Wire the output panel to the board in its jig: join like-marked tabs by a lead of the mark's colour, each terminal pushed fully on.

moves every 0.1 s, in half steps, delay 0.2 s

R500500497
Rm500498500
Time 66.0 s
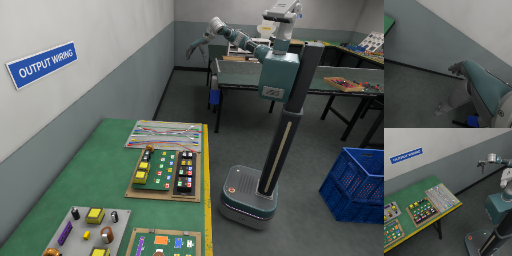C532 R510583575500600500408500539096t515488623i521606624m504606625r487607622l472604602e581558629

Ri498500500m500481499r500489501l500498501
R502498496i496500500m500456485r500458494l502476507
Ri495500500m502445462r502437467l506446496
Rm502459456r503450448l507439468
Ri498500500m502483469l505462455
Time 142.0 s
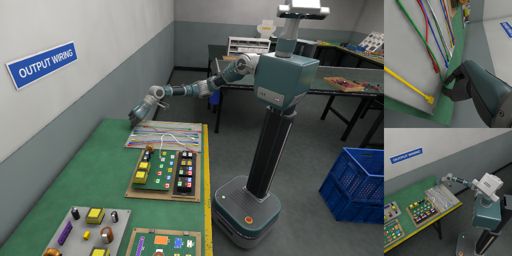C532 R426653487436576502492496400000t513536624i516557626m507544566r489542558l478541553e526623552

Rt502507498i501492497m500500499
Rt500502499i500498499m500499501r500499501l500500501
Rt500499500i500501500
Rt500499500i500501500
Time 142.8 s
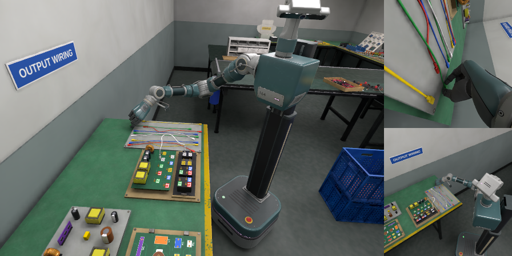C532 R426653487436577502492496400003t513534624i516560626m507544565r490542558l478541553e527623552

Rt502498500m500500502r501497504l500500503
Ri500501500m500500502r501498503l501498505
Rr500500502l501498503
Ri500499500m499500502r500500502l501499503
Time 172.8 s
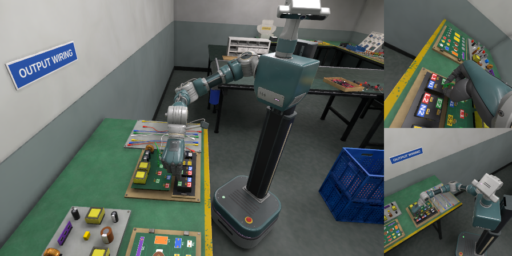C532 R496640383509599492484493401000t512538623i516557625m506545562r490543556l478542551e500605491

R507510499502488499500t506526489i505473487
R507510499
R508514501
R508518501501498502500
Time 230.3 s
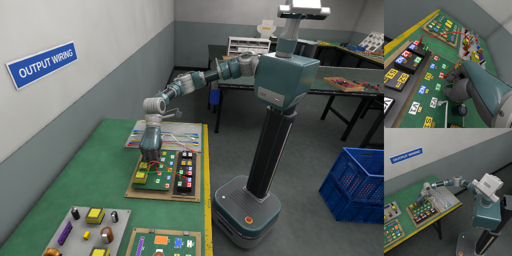C532 R472643405512599493485495401000t515536624i516557625m506544571r490541563l479539557e496600509

R502498503
Rm500500501r500499501l500500501
Rm500499501
Rr500499501
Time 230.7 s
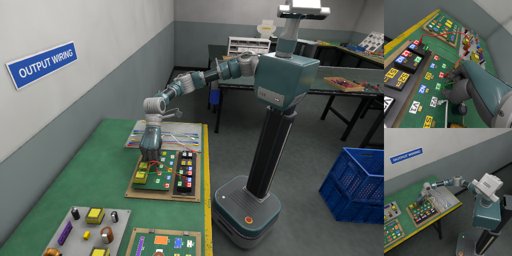C532 R472643405512599493485495401004t515533624i516560625m506545573r490541564l478539558e496600510

R504496499m500499501
R504486499r500500501
R502474499
R501456494
R503446490
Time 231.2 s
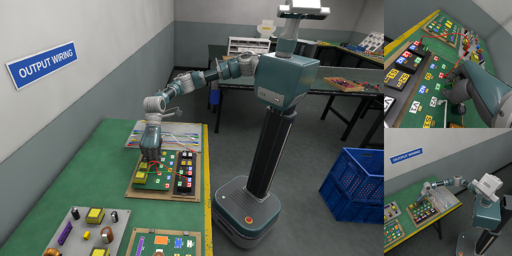C532 R472640405512599493485495401004t515533624i516560625m506543574r490540566l478539559e495599510

R504460492
R503484498
hold
hold
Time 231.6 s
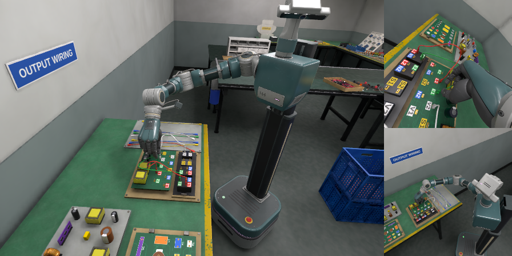C532 R472632404512599493485495401004t515533624i516560625m506543574r490540566l478539559e494596508

hold
Rm499498500r500498500l501499500
Rm499501503r499500503l501500502
Rm500501503l500500502
Ri499500500m500501503r499500503l500500502
Rm500501503r500500503l500500502
Rm500501503l500500502
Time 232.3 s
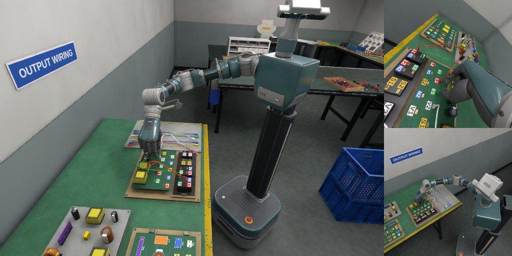C532 R472633404512599493485495401004t515533624i516560625m506544578r489540569l479539561e494596508

Rm500501503r500501503l500500502
Rm500501503r500501503l500500502
Rm500501503r500501503l500500502
Rm500501503r500501503l500501502
Rm500501503r500501503l500501502
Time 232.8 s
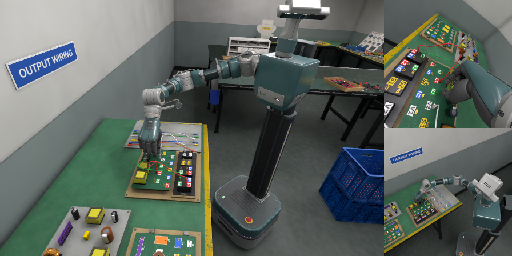C532 R472633404512599493485495401005t515533624i515560625m506545582r489541574l478539564e494596508

Rm499501503r500501503l500501502
R503492500m499501503r500501503l500501502
R502456496m500502503r500501503l500501502
R502416493m500501503r500501503l500501502e487462487
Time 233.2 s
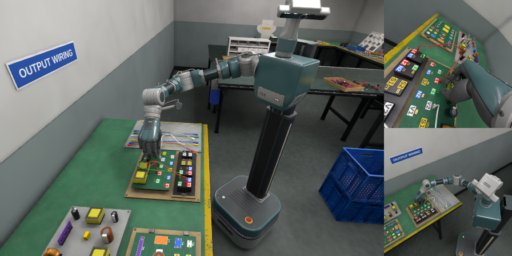C532 R472632404512599493485495401005t515533624i516560625m505546586r489542577l478540567e494596508

R505396494r500501503l500501502e486450488
R504400505501500502500m500500502r499501503l500501502
R503422536504496505500m500500502r499501503l500501502
R501450570505494506500r500502503l500501502
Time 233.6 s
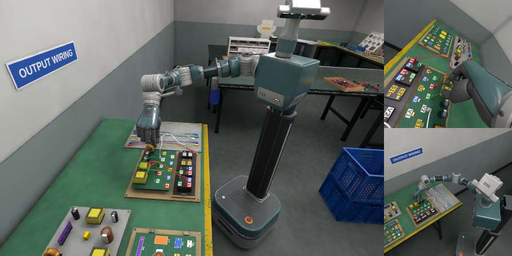C532 R472613403511599493485495401006t515533624i515560625m505547589r489543581l478541569e492587507

R503482592503494508500m500500502r500502503l499501502
R503504599503494508500l499501502
R504516600506492508500m500500502r500500502l500501502
R503516599506492508500l500501502
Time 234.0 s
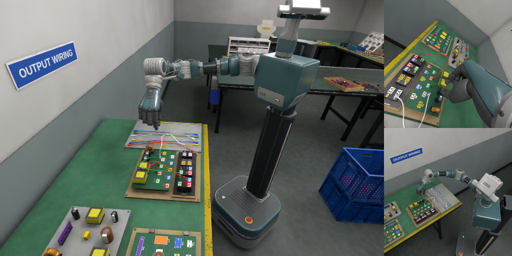C532 R472608421506600496489496401006t515533624i515560625m505547591r489545585l477543572e493585522

R503516599506492508500m500500502r500500502l500501502
R504514593505494506500l500501502
R504510560m500500502r500500502
R503504520503498500500l500500501
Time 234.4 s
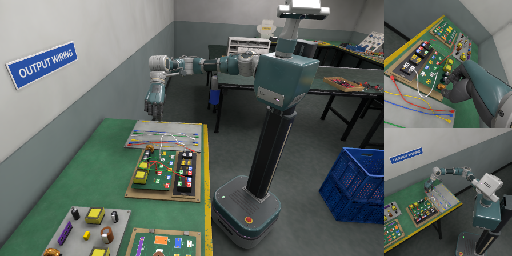C532 R472611443500600500495500400005t515533624i515560625m505546593r489545587l477544575e498583541

Rm500500502l500500501
R502498496r500500501l500500501
Rm500500502r500500501l500500501
R499500498498500504500r500500501l500500501
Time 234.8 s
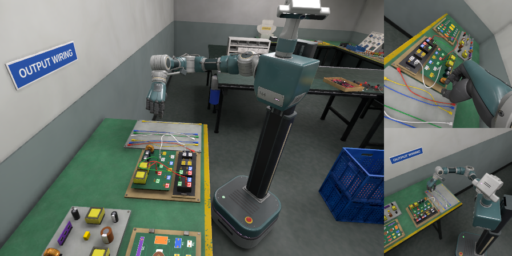C532 R472612445500600501495501400005t515533624i515560625m505546595r489545589l477544576e499583542

R488508494496496511500m500500502r500500501l500500501
R474520490493494518500r500500501l500500501e502518496
R459530486492492526500m500500502r500500501l500500501e505536494
R446540486493490536500r500500501l500500501e508544494
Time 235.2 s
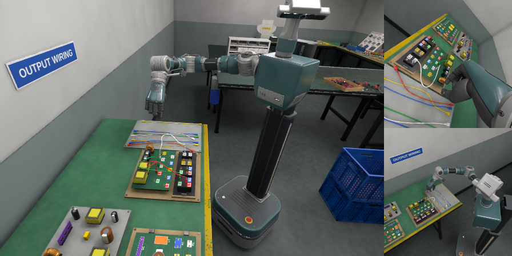C532 R468614444493600498498498400005t515533624i515560625m505546597r489545590l477544577e499584542

R435546492493490543500m500500502r500500501l500500501e512550496
R433548499494492545500r500500502l500500501e516554498
R433550509497492545500m500500502e521558501
R438548515501494544500l500500501e524556502
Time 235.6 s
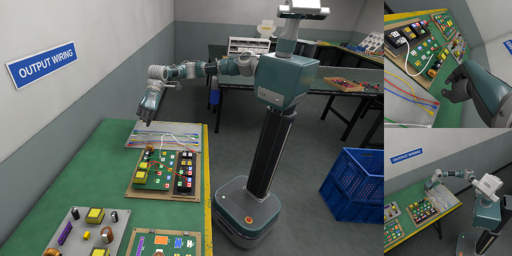C532 R453623442466594492506494400005t515533624i515560625m505546599r489545591l477544578e501595541

R446546522503496540500m500501502r500500502e525550503
R459538522504496532500l500500501e522540506
R472526519506498524500m500500502e516528505
R486514511503500513500r500500502l500500501e510516503
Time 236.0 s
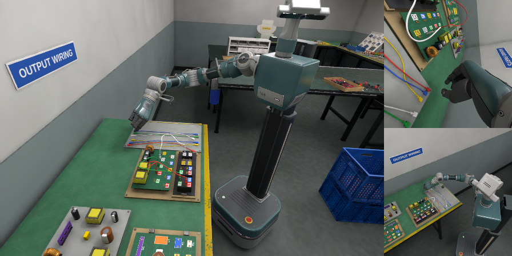C532 R440633446441580492512498401006t515533624i516560625m505547601r489545594l477544579e506605542

R496504505m500500502
R501498502500500503500t500501500l500500501
Rm500501502r500501502
Rm500501502l500500501
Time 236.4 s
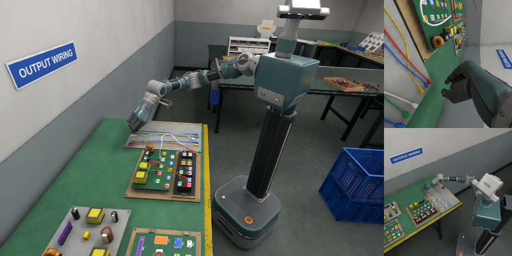C532 R438634448436577492512500401005t515533624i516560625m505547604r489545596l477544580e508607543

hold
Rm500501502r500500501l500500501
R504498499r500500501
Rm500501502r500500501l500500501
Rr500500501
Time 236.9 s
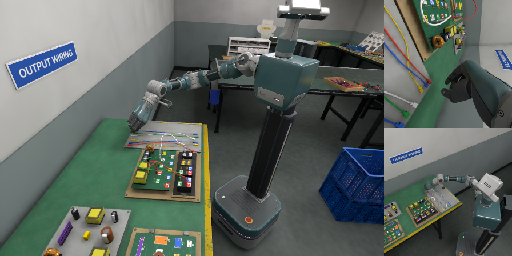C532 R438634448436577492512500401005t515534624i516560625m505547606r489546598l477544582e508607543

Rm500501502r500500501l500500501
Rr500500501
Rt500501500m500499499r500498498l500499499
R503506500t500503500i500497500m501496468r501494467l502495477
R503518500t501506499i501495499m501496468r501495467
R503526500t500503500i500498500
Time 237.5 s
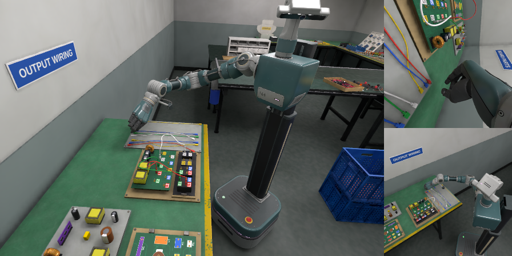C532 R438634448436577492512500401004t515534624i516560625m505546605r489544597l477543581e508607543

R503528500t500503500i500498500
R503526500t500505498i501495498m500500497r500500497l501500498
R503528500t500501500i500499500m500500499r500500499l500500499
R503528500t500498501
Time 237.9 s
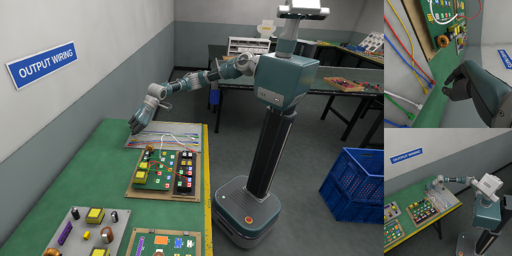C532 R438640448436577492512500401000t515539624i516556625m506543575r490540566l479539560e509609543

R502526499r500500501
R502518499
R503508500
hold
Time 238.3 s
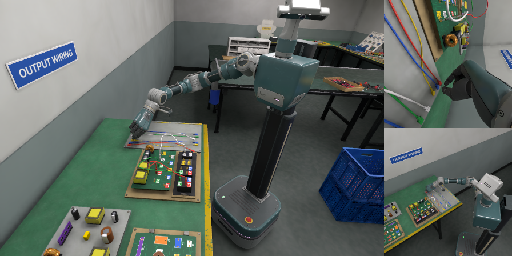C532 R438646448436577492512500401000t515538625i516556625m506543574r490540566l478539559e510611542

hold
hold
hold
R504502502513506497500
R505504504526514495500
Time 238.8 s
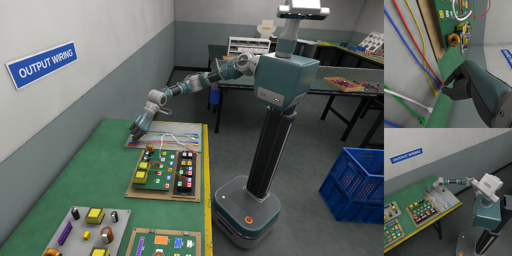C532 R438647448436577492512500401000t515538625i516556625m506543574r490540566l478539559e510611542

R505504504532518496500
R505504506532518496500
R505504509532516496500
R503506508529516495500
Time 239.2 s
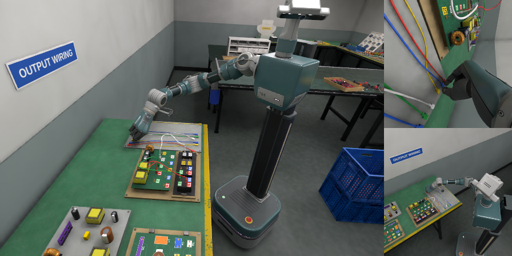C532 R438648450439578513503518402000t515538625i516556625m506543574r490540566l478539559e507611535

R504508505520510497500
R504510502
R502506503
R504504505
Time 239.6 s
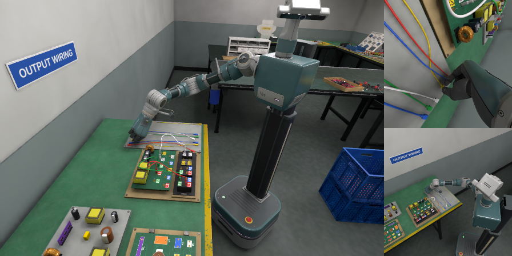C532 R439650452443576532495535406000t515538625i516556625m506543574r490540566l478539559e505611530

R503500508
R505498509
R502492506
R501488502498500501500
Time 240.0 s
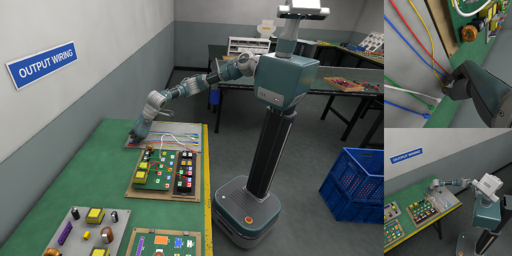C532 R439651453443576531495535406000t515538625i516556625m506543574r490540566l478539559e505611531

R501486494487494503500
R501488489475486504500
R500490487468482504500
R500492487466484506500
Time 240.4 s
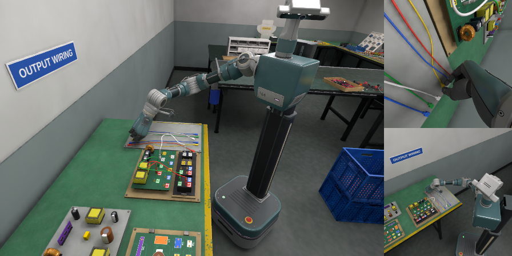C532 R438649453441577525497529404000t515538625i516556625m506543574r490540566l478539559e506611535

R502492486468484504500
R500492487471484505500
R498492491481490505500
R500498497
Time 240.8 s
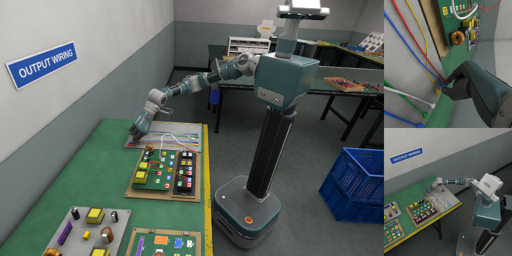C532 R438647449437578499509506401000t515538625i516556625m506543574r490540566l478539559e509611541

hold
hold
R506512501
R506522501
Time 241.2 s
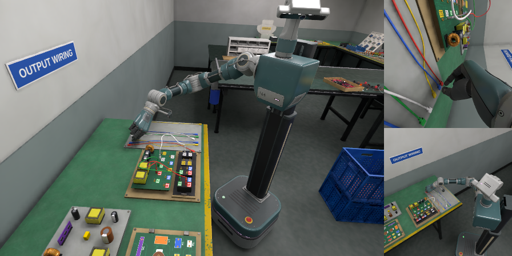C532 R437647448436577493512500401000t515538625i516556625m506543574r490540566l478539559e510611542

R500524503500502500500
R491514502500506500500
R484508502500510500500
R477500503500512500500
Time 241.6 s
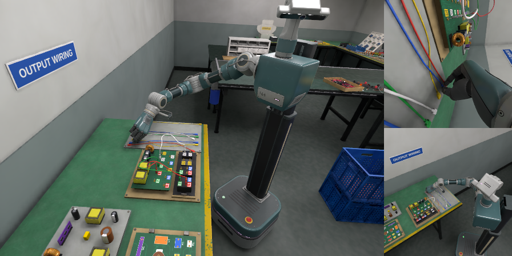C532 R437651448436577493511500401000t515538625i516556625m506543574r490540566l478539559e510613541

R471500505500512500500
R469500506500512500500
R472500504500512500500
R475500504501512502500i500501501
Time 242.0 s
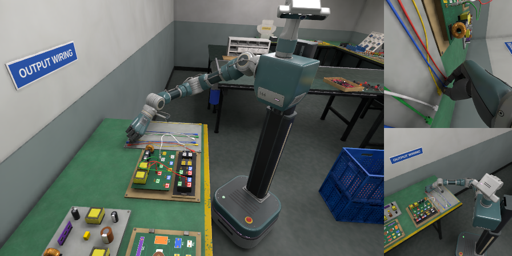C532 R431651449436577499502500400000t515538625i516555625m506543574r490540566l478539559e510614538

R485500504
R496498501
hold
hold
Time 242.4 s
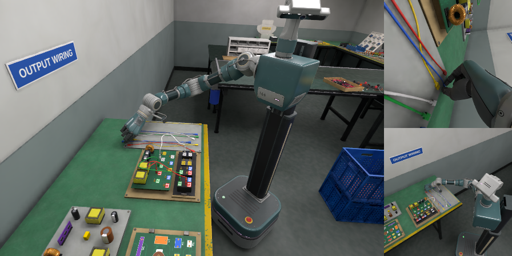C532 R427652450436577503496501400000t515538625i516557626m506543574r490540566l478539559e509614536

Ri500499499
Rt500497499i500502499
Rt500492500i499508500
Ri499508500
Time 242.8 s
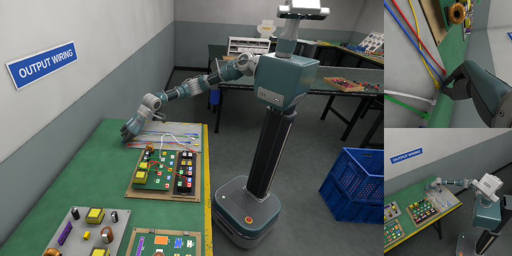C532 R427652450436577503496501400000t515537625i516556626m506543574r490540566l478539559e509614536

Rt500495500
hold
hold
hold
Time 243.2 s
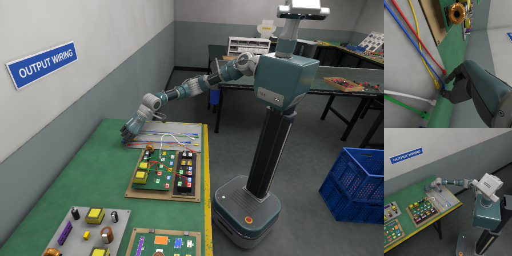C532 R427652450436577503496501400008t515530625i516563625m506544574r490540566l478539559e509614536

hold
hold
R497502500496504501500
R493504501493506501500
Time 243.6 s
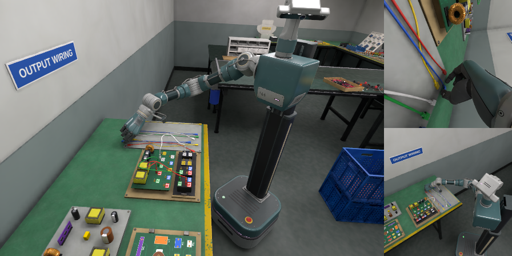C532 R427652450436577503496501400008t515530624i515563625m506544574r490540566l478539559e509614536

R493508501493506501500
R496508501496504501500
hold
R500500500
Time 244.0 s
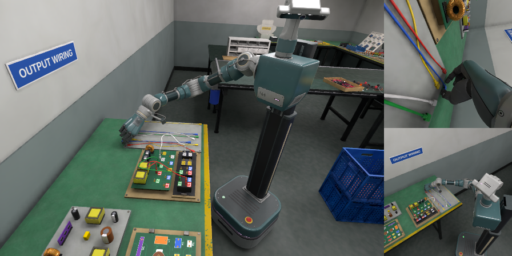C532 R425653450436577502492496400008t515530624i515563625m506544574r490540566l478539559e510616535

hold
R503500500
Rt500503500i500498500
R506498501t500505500i500496500
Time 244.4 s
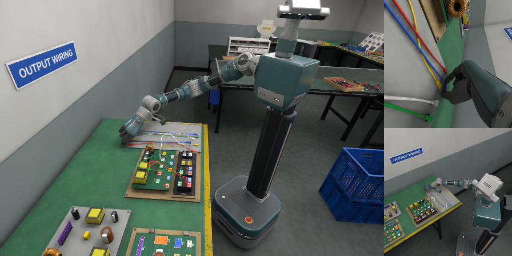C532 R425653450436577502492496400008t515530624i515563625m506544574r490540566l478539559e510616535

Ri500496500
Rt500505500i500495500
R503496500t501504500i501495500
Rt501504500i501495500
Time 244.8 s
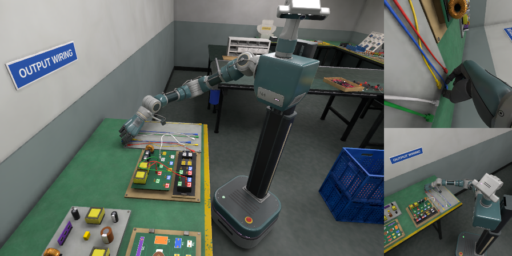C532 R425653451436577502492496400002t514534624i516560625m506544574r490540566l478539559e510616535

Rt501503499i501497499
Rt501507497i501493497m500500498r500501498l501501498
Rt501510496i501491496m500500497r500500497
Rm500500497r500500497l501501497
